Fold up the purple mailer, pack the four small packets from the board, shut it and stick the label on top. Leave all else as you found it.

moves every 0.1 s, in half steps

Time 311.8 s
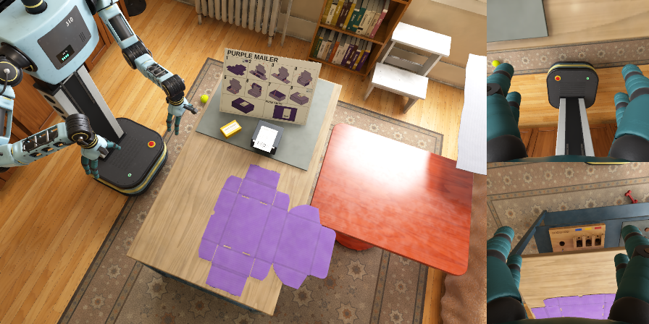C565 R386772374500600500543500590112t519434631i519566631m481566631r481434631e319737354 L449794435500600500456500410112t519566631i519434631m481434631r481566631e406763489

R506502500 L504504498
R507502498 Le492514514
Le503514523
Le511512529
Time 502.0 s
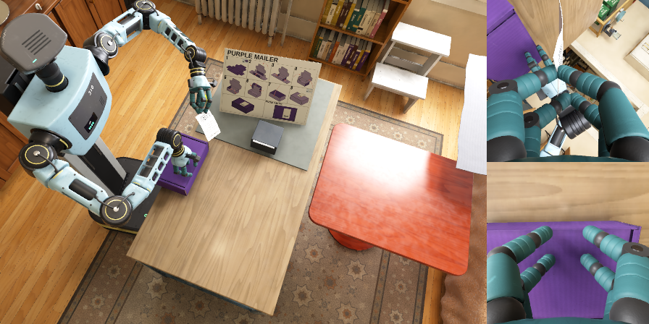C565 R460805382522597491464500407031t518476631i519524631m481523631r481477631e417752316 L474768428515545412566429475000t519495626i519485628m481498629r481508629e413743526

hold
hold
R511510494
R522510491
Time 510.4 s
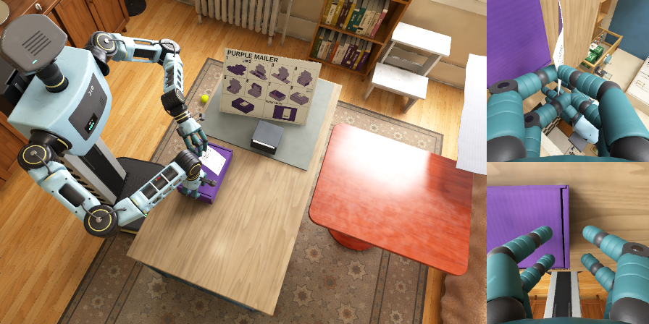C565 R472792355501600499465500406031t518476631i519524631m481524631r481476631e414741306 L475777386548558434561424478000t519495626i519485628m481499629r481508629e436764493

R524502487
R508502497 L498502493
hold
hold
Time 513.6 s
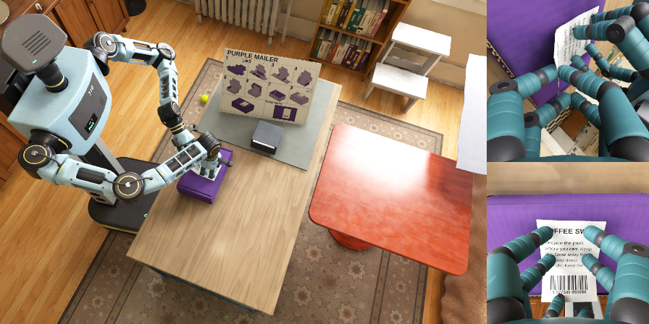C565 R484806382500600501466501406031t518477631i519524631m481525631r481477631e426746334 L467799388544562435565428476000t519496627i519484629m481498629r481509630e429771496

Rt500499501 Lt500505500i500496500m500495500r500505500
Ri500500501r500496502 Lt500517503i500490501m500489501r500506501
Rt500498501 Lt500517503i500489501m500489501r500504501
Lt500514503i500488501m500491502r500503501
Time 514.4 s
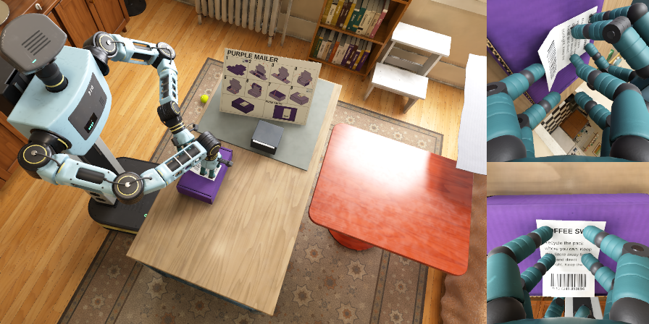C565 R484806382501600500466501406031t518476631i519524631m481524631r481476632e426746334 L466798388544561435565428476033t519516631i519467631m481483631r481516631e429771496

Rr500496500 L504504496501500501500t500501500i500504500
Ri500500501 L503510497503500506500i500510500
L500514500506500511500i500513500
L494516503506500517500i500513500
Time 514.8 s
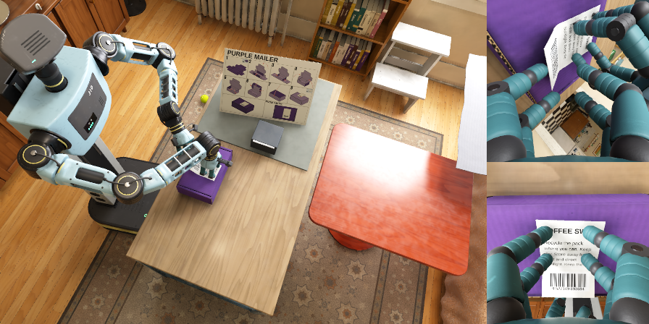C565 R484806382501600500465500406031t518476631i519524631m481524631r481473632e426746334 L466799388543563436566429475028t519517631i519473631m481483631r481516631e429771496

R506518497500500503500r500499500 L489516503506500517500i500510500
Rr500501500 L485514505505500515500
Rt501498500m500500499 L482510505504500510500
Rr500502499 L479508508
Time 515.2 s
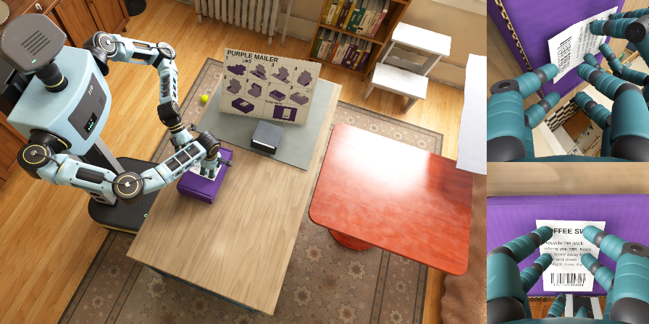C565 R484806382501600500465500406031t518476631i519524631m481524631r481473632e426746334 L463800389538568437572436473019t519517631i519482631m481483631r481516631e430771496

L478506506502500504500
Ri500501501r500503499
Rr500502500 L494504500
Ri500499500m500499500
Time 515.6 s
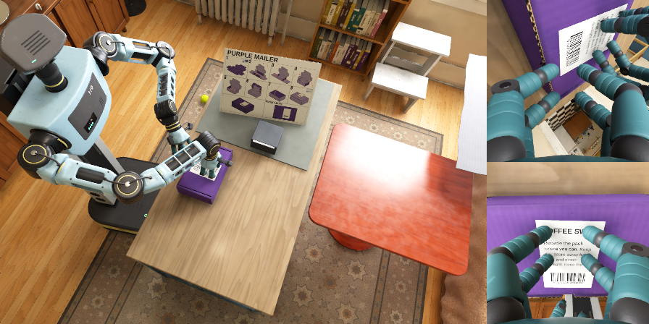C565 R484806382501600499465500406032t519475631i519524631m481524631r481475631e426746334 L459801390537569438573437473018t519517631i519483631m481483631r481516631e429771497

Rt500504500i500493499m500494499r500506499
Rt500507498i500488497m500489497r500511497
Rt500509498i500486496m500488496r500512496
R504518496t500507499i500491498m500493498r500507498
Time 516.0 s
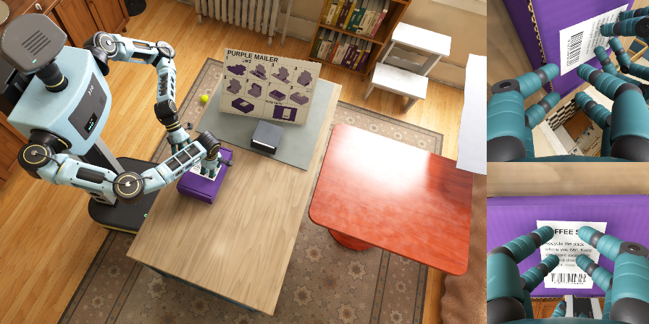C565 R484806382501600500466500406025t519478630i519519630m481517629r481482630e426746334 L459801391537569438573437473018t519517631i519483631m481483631r481516631e428771497

Rt500502501i500501501m500502501r500500501 L503500500t500506500i500494500m500494500r500507500
Rt500495502i500511503m500511503r500490503 L506480520
R501512493t500494502i500511503m500511503 L512458542
R501504493t499494502i500511502 L524446562t500514500i500486500m500485500r500515500
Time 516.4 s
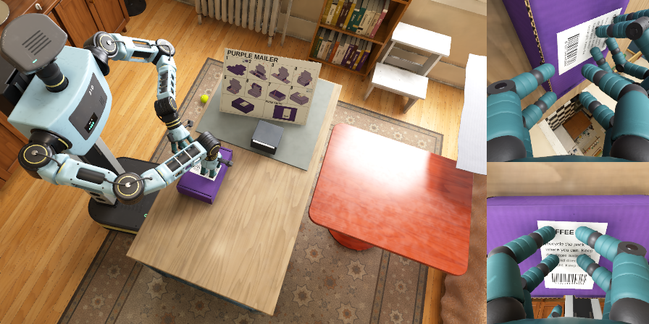C565 R484806382501600501466501406022t519479630i519517629m481520630r481480630e426746333 L460798394537569438573437473029t519522631i519478631m481478631r481522631e428769500

R501492496t499494502i500510502m500505501 L536444570t500523500i500477500m500476500r500523500
R494482500i500510502m500503501 L544448572r500521500
R486476506i500505501 L547446572e474418577
R478490509t500501500i500499500 L550446578
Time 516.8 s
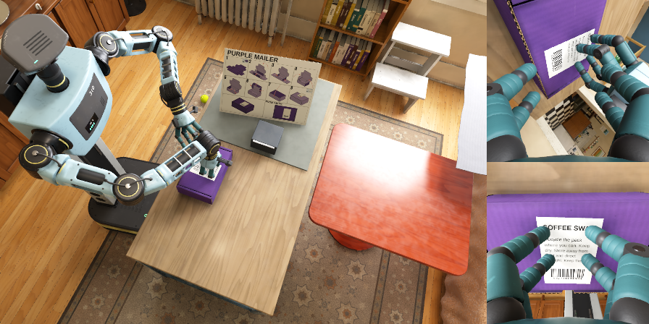C565 R483804382500600500465500406038t518473632i519527631m481524631r481476631e426745332 L466789405537569438573437473071t519544631i519457631m481457631r481543631e426759510

R476510508t501503499 L552442585m500498500
R483526503m500499500 L555442591
R493532502 L553444586
R499526501 L541458561
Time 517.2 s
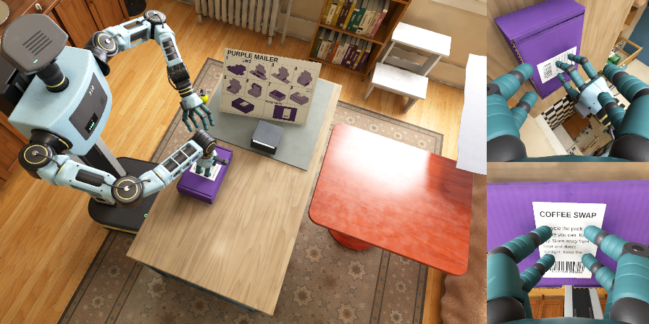C565 R480805383500600500465500406033t519476631i519525631m481524631r481476631e425747330 L472780418537569438573437473074t519545631i519455631m481455631r481545631e421748519

R503516500
R503504500
R501492499 L508500500
R494482503i500499500
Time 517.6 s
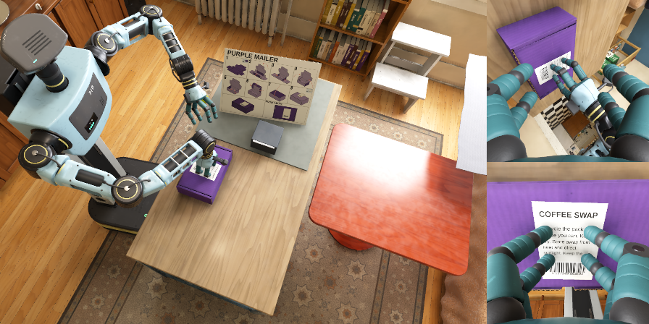C565 R479806384500600500466500406032t519476631i519525631m481524631r481476631e425747330 L476776424537569438573437473074t519545631i519455631m481455631r481545631e420745521

R487476505 L504502498
R479490508
R476510508
R485528505
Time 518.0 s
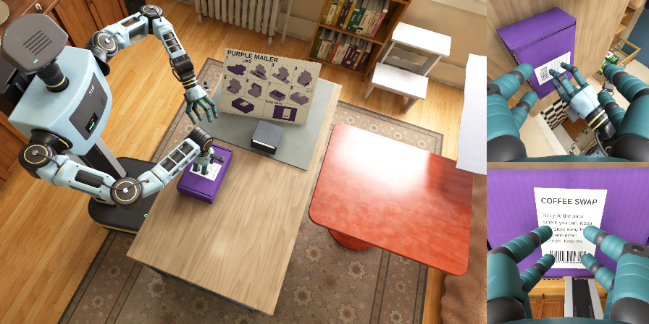C565 R477803385500600500466500406032t519476631i519524631m481524631r481476631e425746328 L476776424537569438573437473074t519545631i519455631m481455631r481545631e419745521

R493534502
R500526500
hold
R501502499
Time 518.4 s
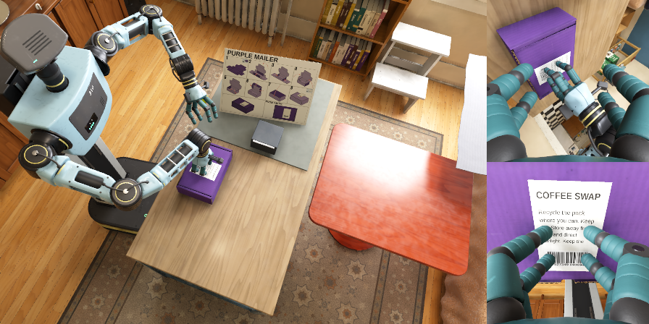C565 R475806385501600500465500406032t519476631i519524631m481524631r481476631e425747328 L476776424537569438573437473074t519545631i519455631m481455631r481545631e419745521

R500490500t499500501
R494480503
R487476505
R479490508
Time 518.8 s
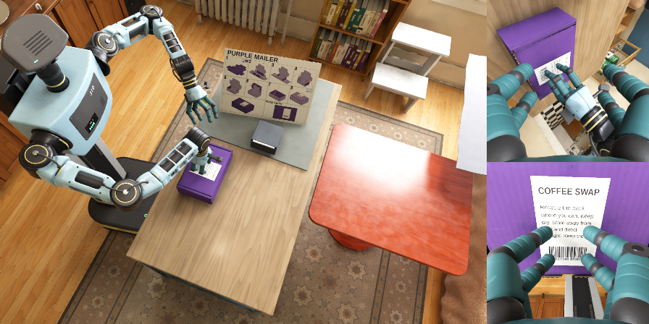C565 R474803386500600500465500406032t518476632i519524631m481524631r481476631e425746327 L476776424537569438573437473074t519545631i519455631m481455631r481545631e419745521

R478510506
R485526505
R493534502
hold
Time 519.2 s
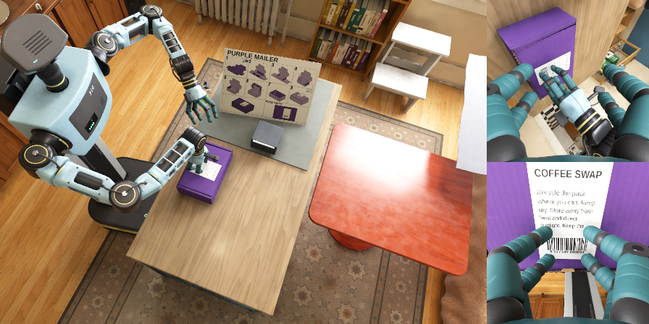C565 R471805387500600500466500406032t518476632i519524631m481524631r481476631e424748327 L476776424537569438573437473074t519545631i519455631m481455631r481545631e419745521

hold
R501512499
Rt500499500
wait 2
R501492499t500499500
